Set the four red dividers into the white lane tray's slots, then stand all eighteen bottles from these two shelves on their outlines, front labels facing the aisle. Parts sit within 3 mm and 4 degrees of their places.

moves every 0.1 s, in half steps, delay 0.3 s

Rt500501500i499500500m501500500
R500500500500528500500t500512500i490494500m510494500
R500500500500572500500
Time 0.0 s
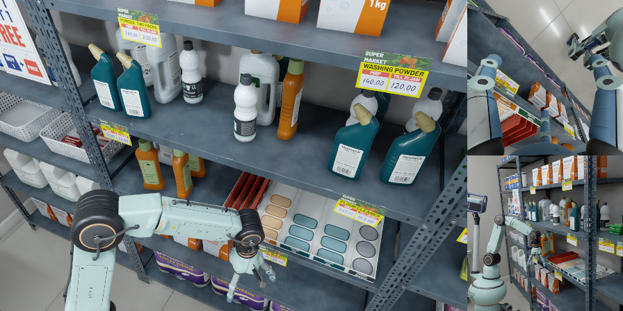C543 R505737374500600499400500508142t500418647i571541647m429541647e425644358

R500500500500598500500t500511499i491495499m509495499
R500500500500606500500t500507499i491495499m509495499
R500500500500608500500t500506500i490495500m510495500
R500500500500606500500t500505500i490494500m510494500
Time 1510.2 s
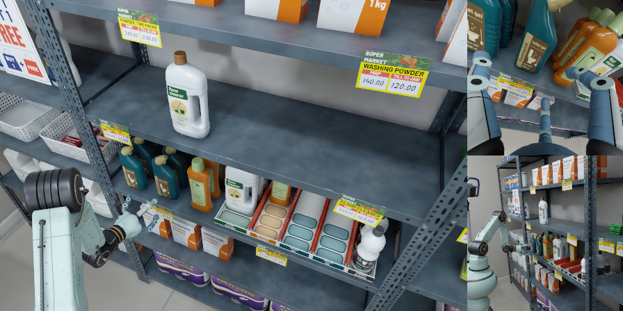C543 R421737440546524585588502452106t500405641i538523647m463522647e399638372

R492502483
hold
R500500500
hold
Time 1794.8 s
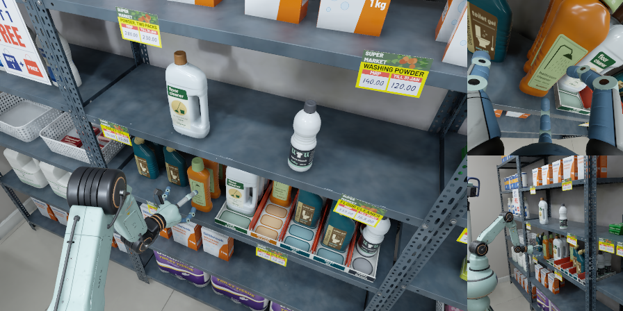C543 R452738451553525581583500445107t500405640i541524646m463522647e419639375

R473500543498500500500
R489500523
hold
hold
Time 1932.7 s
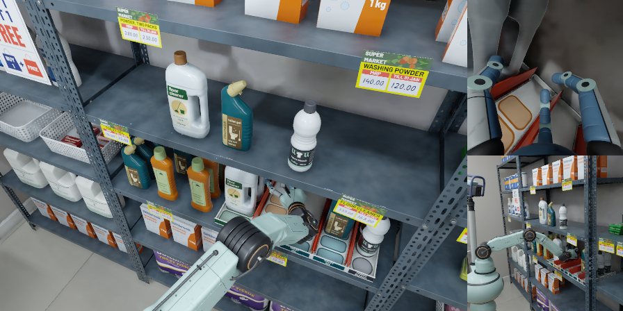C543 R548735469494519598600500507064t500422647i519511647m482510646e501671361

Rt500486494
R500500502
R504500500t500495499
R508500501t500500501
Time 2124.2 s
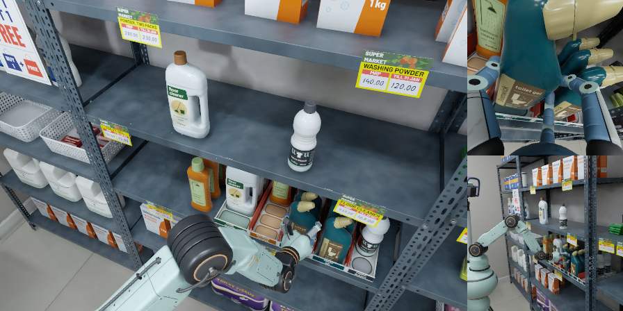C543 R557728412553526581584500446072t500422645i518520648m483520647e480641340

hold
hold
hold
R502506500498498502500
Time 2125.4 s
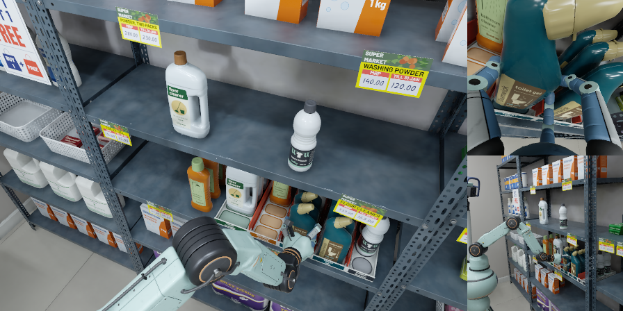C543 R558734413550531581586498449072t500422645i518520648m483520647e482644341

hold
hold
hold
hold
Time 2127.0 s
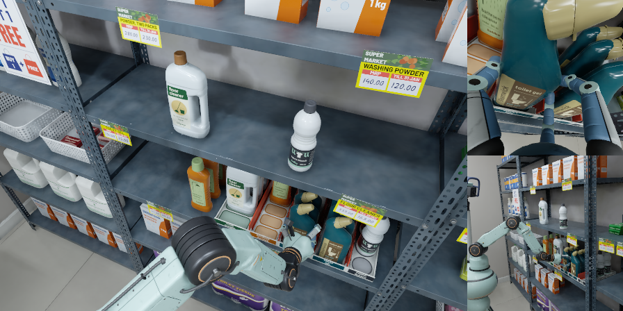C543 R558734413549534580586497449072t500422645i518520648m483520647e481643341

R498500500
hold
hold
Rt500493499i513508500m487508500
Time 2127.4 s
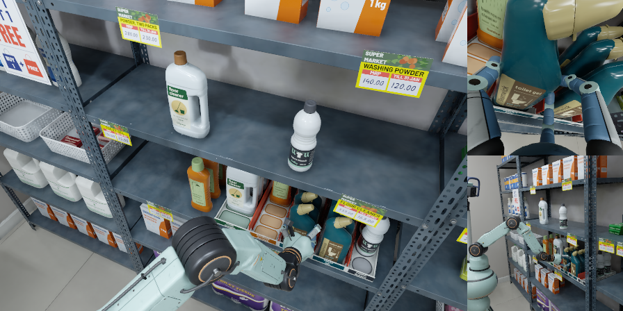C543 R558735413549534580586496449072t500422645i518520648m483520647e481644341

Ri513506500m487506500
Rt500492498i513506500
R500504500498500500500t500490496i514507499m486507499
R500504500t500491497i507501500m490503500
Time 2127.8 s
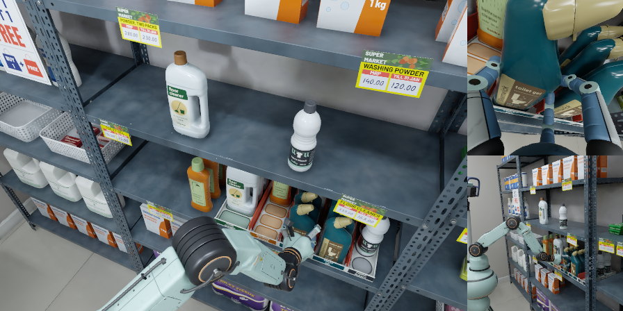C543 R558735413549534580586496449073t500421645i519521647m482520647e481644341

Rt500493498i505497500m492499500
Rt500494497i501494500m496496500
Rt500497498m498496499
Rt500499499i500497499
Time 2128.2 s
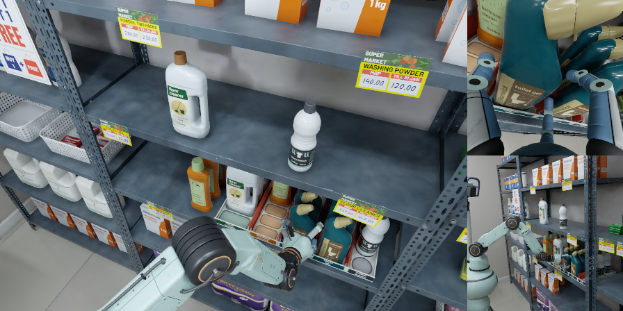C543 R558735413549534580586496449105t500408642i535528647m466528647e481644341

Rt500501501m499498500
hold
Ri501500500
R498500496t500501500
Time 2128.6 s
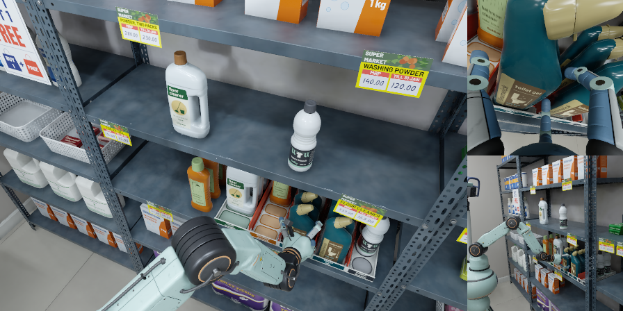C543 R558735413549535580586496449107t500403640i537522647m462524646e481644341

R492500479
R482500460
R467500452504500498500
R450498456508500497500
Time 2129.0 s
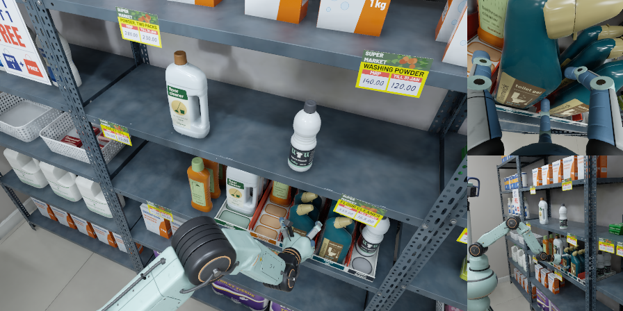C543 R558735412549534580586496449106t500405641i537522647m461523647e481644341

R428500480513498495500
R409498504515496496500
R401498521511496495500
R398496529506496497500
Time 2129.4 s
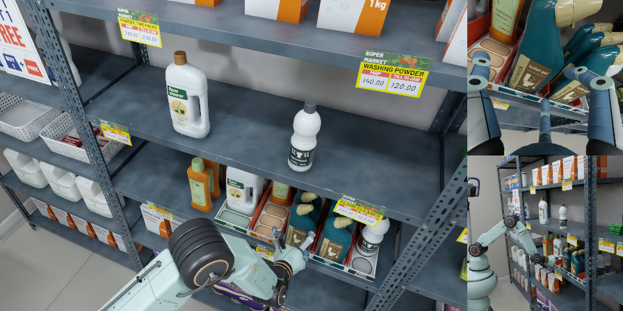C543 R549735403550530581586497449106t500405640i537522647m461523647e480640337

R398496533506494499500
R397496537506494499500
R397498537504494498500
R397498537504494498500
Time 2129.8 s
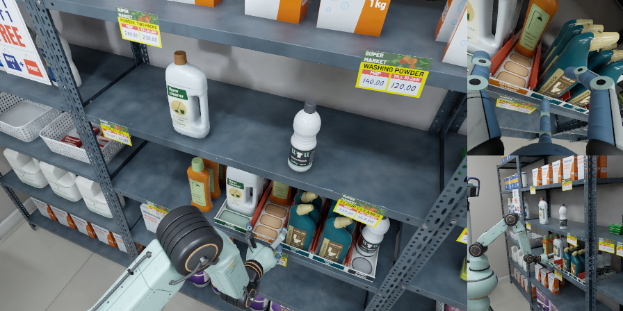C543 R526734408548523585587498451106t500405640i537522647m461523647e475638343

R397496537506496499500
R397496537506496499500
R399496537504494498500
R399496537504494498500
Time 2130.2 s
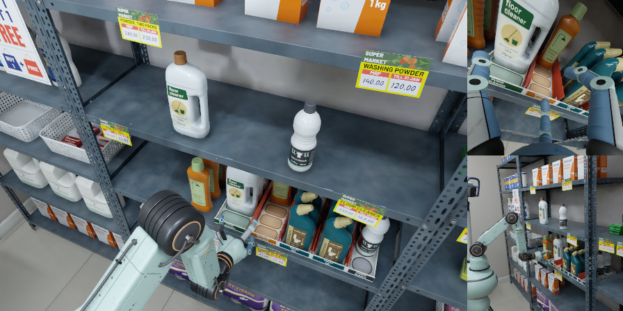C543 R504733416545519587589499454106t500405640i537522647m461523647e465636352

R399496537506494499500
R399496539508494499500
R405494542512496497500
R415494543517496496500
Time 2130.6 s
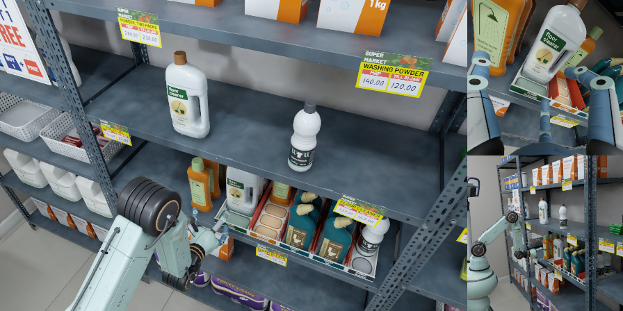C543 R481732425542515590591500458106t500405640i537522647m461523647e452636362

R441496540517496496500
R470500533515498496500
R490500519
R497500508504500500500
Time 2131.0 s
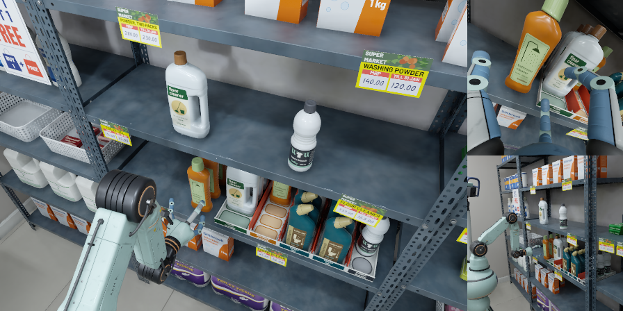C543 R461731434539505592592502461106t500405640i537522647m461523647e438640372

hold
hold
Rt500519506i519510500m482510500
Ri519511500
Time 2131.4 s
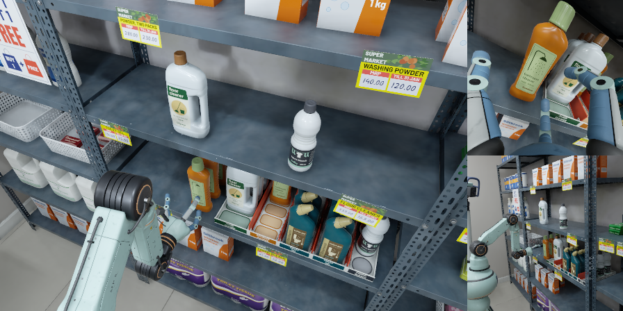C543 R459730438539500592592504461106t500405640i537522647m461523647e434644376

Rt500519504i517510499m484509499
Rt500508501i512507499m488507499
Ri509505499
Ri506503500
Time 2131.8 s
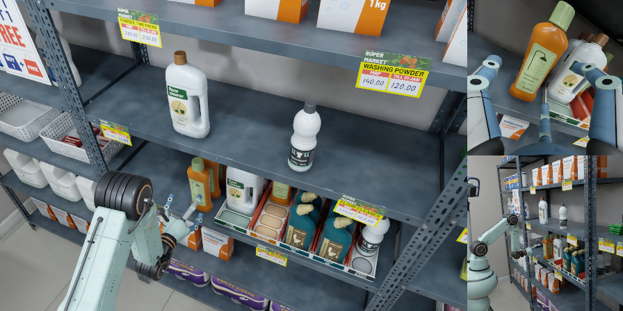C543 R459730438539500592592504461115t500419645i550529647m449529648e434644376

hold
hold
hold
hold
R510498521
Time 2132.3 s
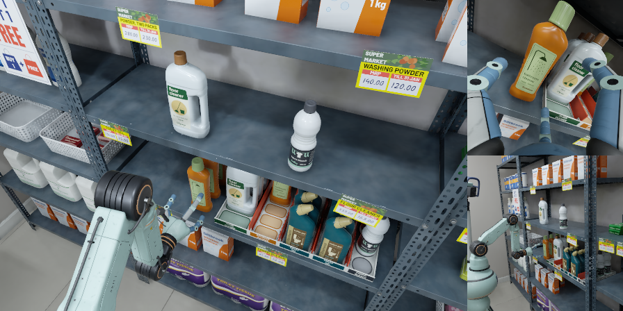C543 R459730438539500592592504461129t500427646i563536647m438536647e434644376

R517498544500502500500
R522500557
R524500561498502500500
R524498557498502500500
R523498551
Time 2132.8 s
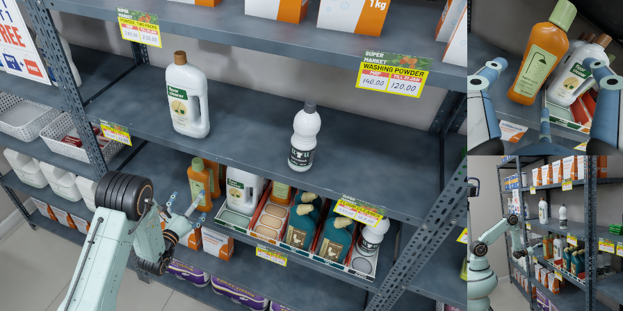C543 R461730442540500592592503460129t500427646i563536647m437536647e435644376

R519500544
R514500536500500500500
R508500521
hold
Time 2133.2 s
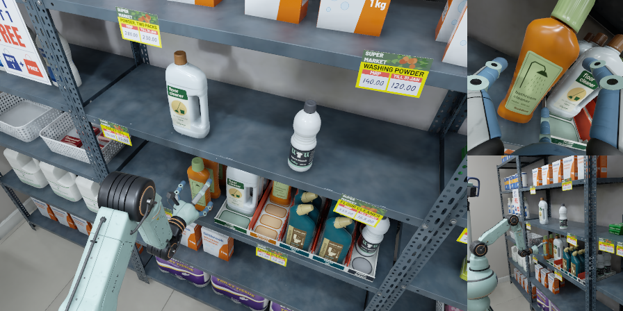C543 R466730455541500591591503459129t500427646i563536647m437536647e436646377

hold
hold
Rt500509500i491495500m508495500
Rt500517502i485491502m515492502
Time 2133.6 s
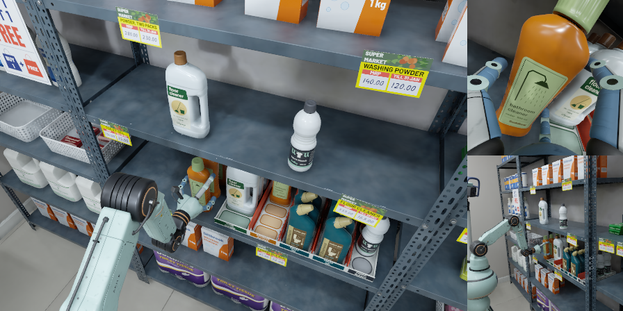C543 R468730460541500591591503459129t500427646i563536647m437536647e436648378

Rt500517502i485492502m515492502
Rt500515500i487493500m513493500
Rt500516500i488493499m510493499
Rt500518500i488491499m510491499
Rt500523498i488487498m511488498
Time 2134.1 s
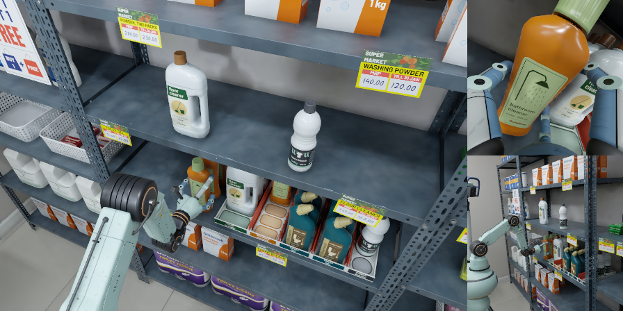C543 R468730460541500591591503459108t500437647i553531648m447531648e436648377

Rt500527497i487484498m512485498
Rt500530497i487481498m513483498
Rt500533496i486478497
hold
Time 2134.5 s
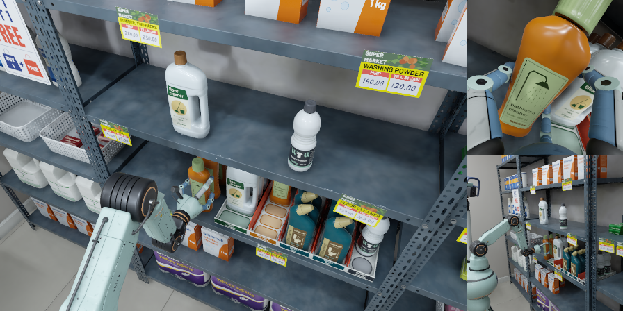C543 R468730460541500591591503459095t500442648i545529647m454529647e436648377

hold
R500498498
R500496498
R500492500500500498500
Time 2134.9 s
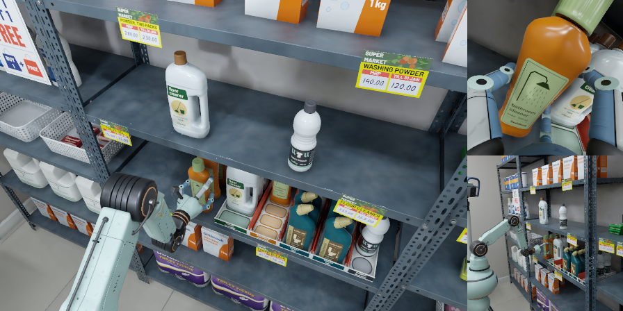C543 R468730460541500591591503459093t500443648i545529647m454529647e436648377

R498486500
R498480500502500498500
R498480500
R498486500
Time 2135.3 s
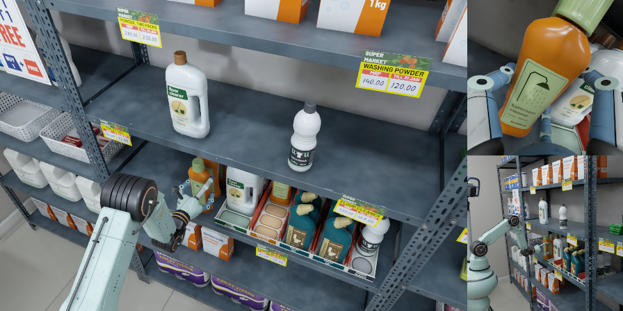C543 R468730460541500591591502459093t500443648i544529647m454529647e436647377

hold
hold
R517486490
R537474478
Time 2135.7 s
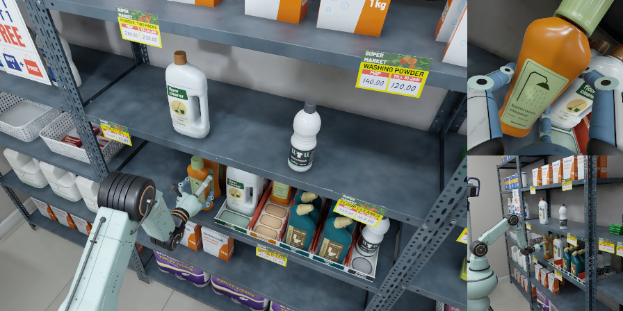C543 R468726460541499591591502459093t500443648i544529647m454529647e436645376

R549468471500498500500
R556470470
R564472467500498500500
R568474465
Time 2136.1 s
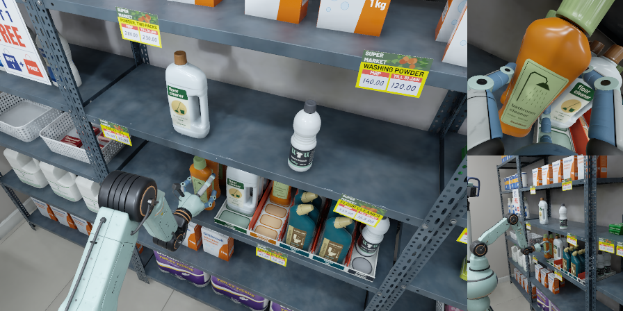C543 R472724458541499591591502459093t500444648i544529647m454529647e438643374

R570474463502498500500
R568478465
R568480469
R568480471500498500500
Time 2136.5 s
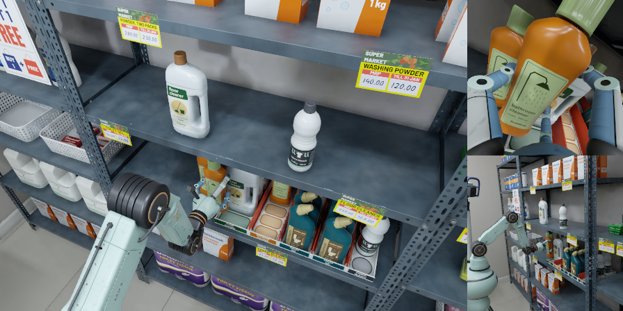C543 R485718450539499592592501461093t500443648i544529647m454529647e447637366

R567482473
R569486475
R569490479
R568492483500498502500
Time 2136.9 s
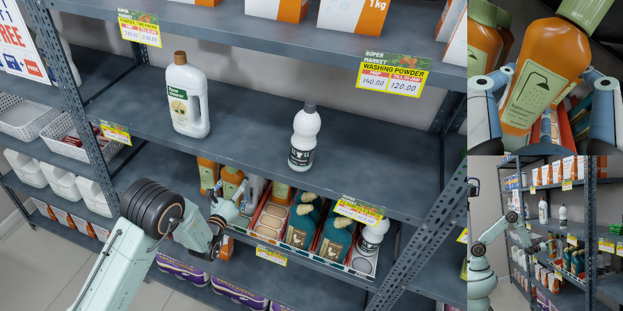C543 R500714443538499593593501462093t500443648i544529647m454529647e456635359

R572498488
R571504492
R563514497
R552522504
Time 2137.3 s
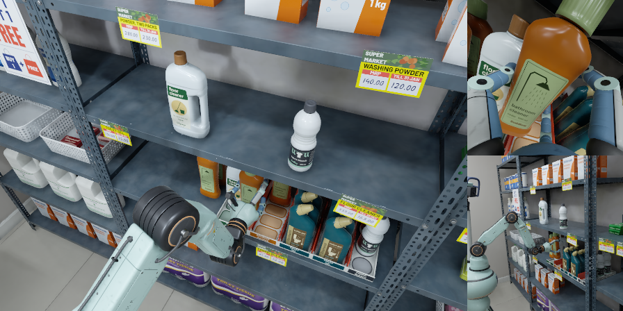C543 R516712439537499593593501463093t500444648i544529647m454529647e463636353

R542526517502500500500t500510498i503495500
R535530530t500516496i506493499
R527532543500500500500t500519496i508489499
R523530551t500527496i509487498
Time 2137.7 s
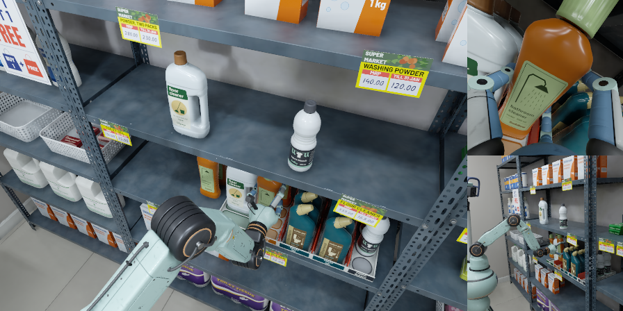C543 R529714438537499593593501463087t500444648i540528647m458528647e471642352

R519526546t500534494i508486498
R512520536i506485499
R506508519
hold
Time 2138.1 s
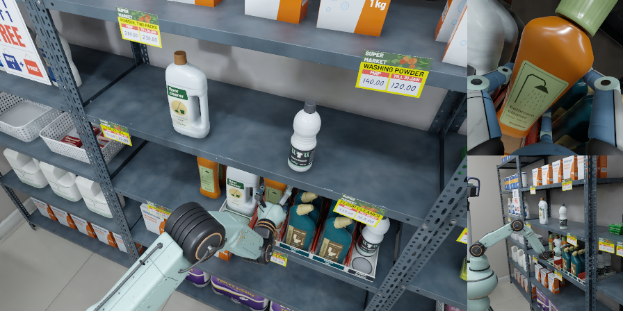C543 R537722447536499593593501464089t500443646i543527646m460528647e475653357

hold
hold
hold
hold
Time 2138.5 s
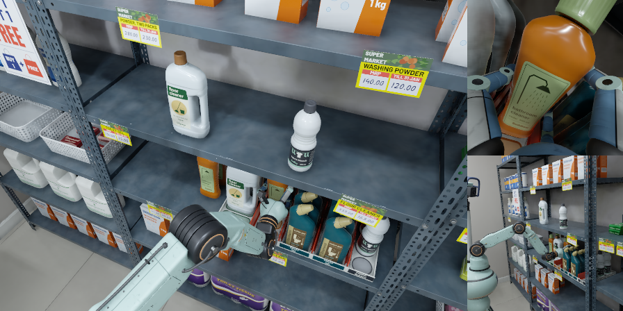C543 R539725452536499593593501464088t500446645i545527646m462531647e476658359

hold
R503502508498498504500
R506506515497496508500
R506508515497496508500
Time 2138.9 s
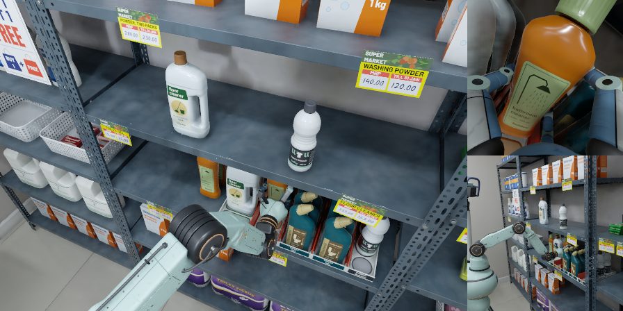C543 R539725452537499593593501463088t500446645i545527646m462531647e476657359

R505508513497496506500
R501504506
hold
hold
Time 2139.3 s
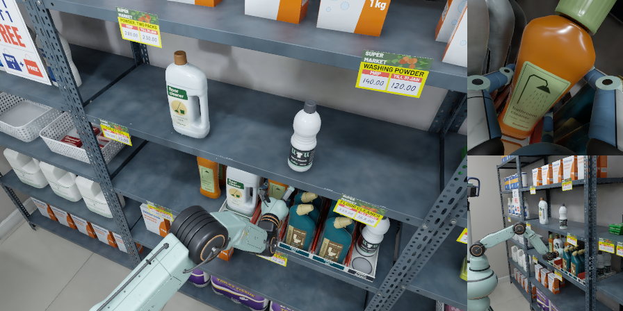C543 R540727454534502594594504466088t500446645i545527646m462531647e476659360

hold
R500498500
hold
hold
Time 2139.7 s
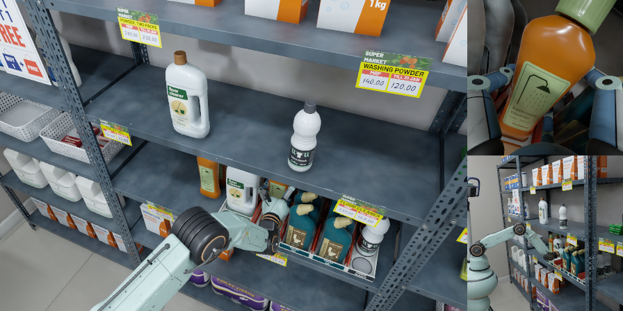C543 R540728455534503594594505466088t500446645i545527646m462531647e477660360

hold
R498500500
hold
R498502502
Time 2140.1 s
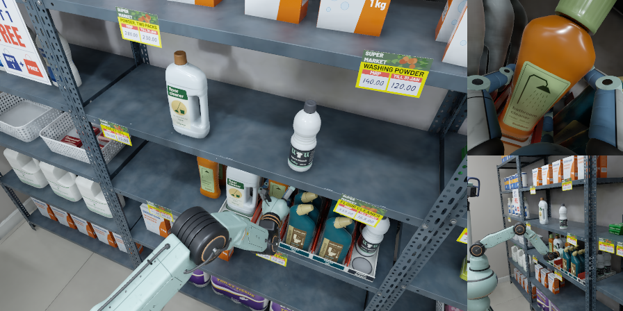C543 R541728455534503594594505466088t500446645i545527646m462531647e477660360

hold
R500500500
R500498498
hold
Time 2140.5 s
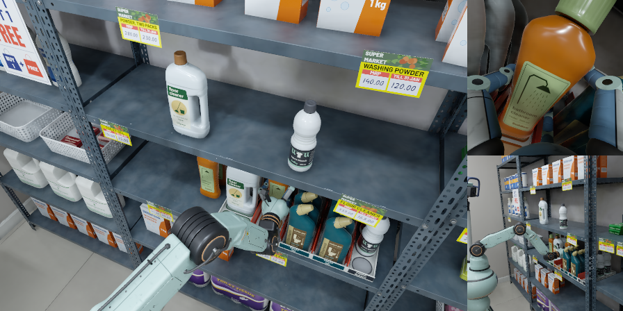C543 R540728456534503594594505466088t500446645i545527646m462531647e477661360

hold
hold
hold
hold
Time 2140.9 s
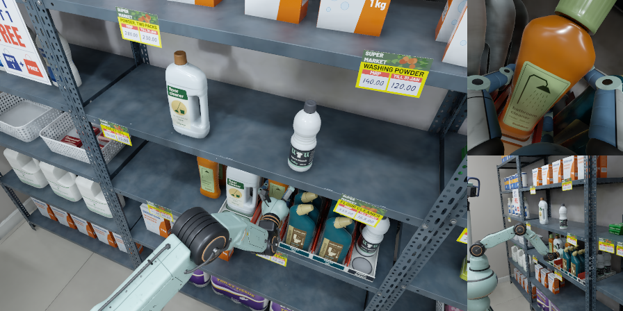C543 R540729456534503594594505466088t500446645i545527646m462531647e477661360

R498496500
hold
hold
hold
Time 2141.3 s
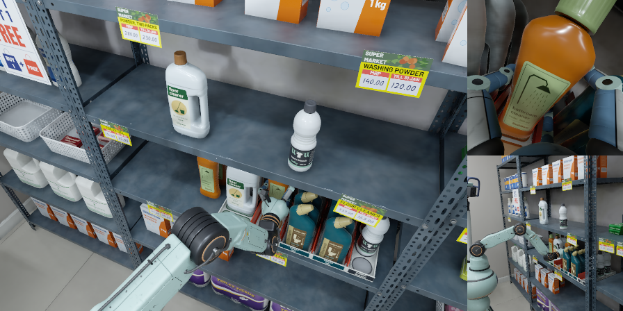C543 R540729456534503594594505466088t500446645i545527646m462531647e477661360

Rt500485500i513507500m486508500
Rt500480498i517510498m480511498
Rt500476496i520512496m480512497
R500504498500500500500t500483497i512508498m483509497
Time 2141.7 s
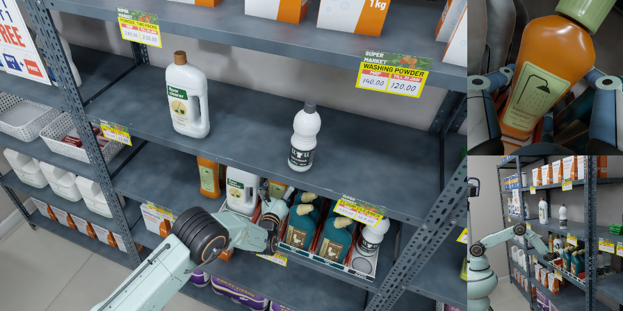C543 R540728456534503594594505466088t500446645i545527646m462531647e477661360

Rt500496501i503502501m492501500
Rt500503504i497498503m499497502
Rt500511505i495497502m503496502
Rt500519504m504497501
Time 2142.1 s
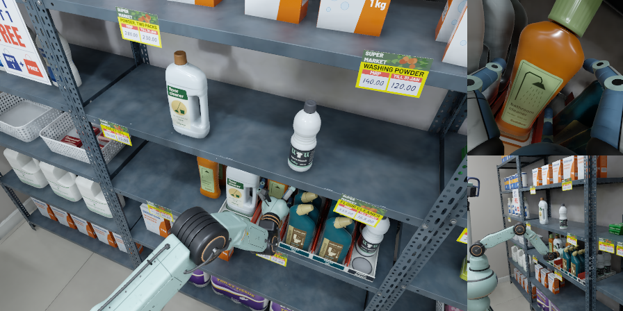C543 R541728455534502594594505466132t500424643i564538644m441543645e477661360

Rt500514501m502498500
Rt500502499m500497500
Rt500493497m498497500
Rt500489495
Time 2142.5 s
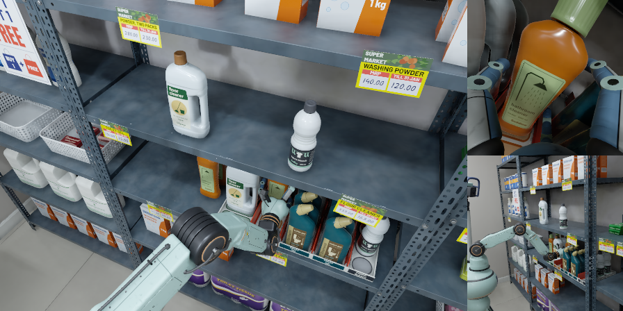C543 R540728456533502594594505467124t500433648i561536646m440540647e477661360

Rt500494498
Rt500499500
Rt500503502
Rt500503502
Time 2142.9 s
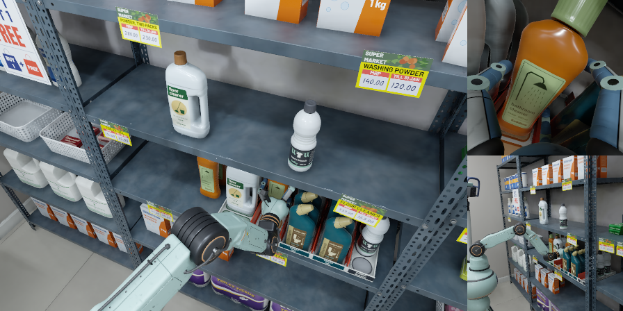C543 R540728456533503594594505466121t500435647i561536646m440537647e477661360

Ri501500500
hold
Rm499499500
hold
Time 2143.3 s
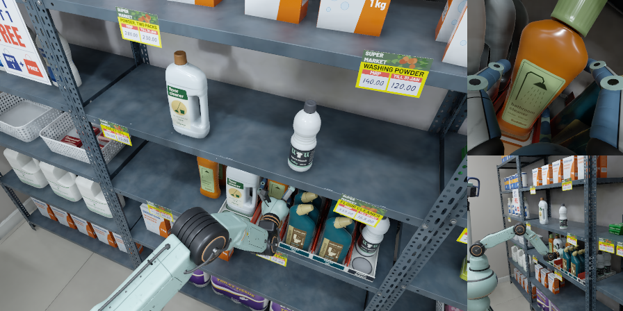C543 R540728455533503594594505466123t500433646i561536646m439536647e477661360

hold
R502502500500506498500
R502504502500512496500
R502506502502512496500
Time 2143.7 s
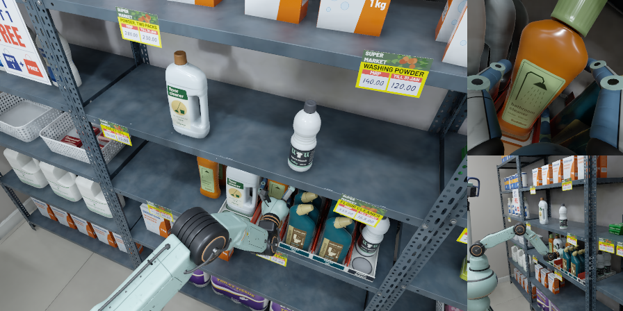C543 R540728455534503594594505466123t500433647i562536646m439535647e477661360

R502504500502510496500
R502502498500508498500
hold
hold
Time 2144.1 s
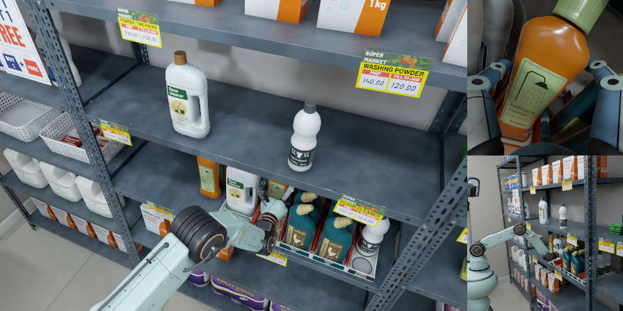C543 R541729456539501592592503461123t500433647i562536646m439535647e476661362

hold
hold
R500500502
hold
R500500502
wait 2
